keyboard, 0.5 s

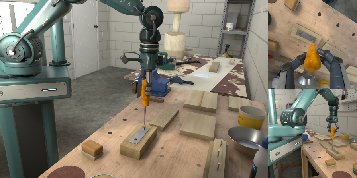R 51 229 651, 0 100 0, -6 0 100, 19, tips 0 -18 121, 10 17 122, -10 15 122. Camera 417, 1 33 94, 100 -3 0

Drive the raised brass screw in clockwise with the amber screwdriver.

> d1 f4 x15
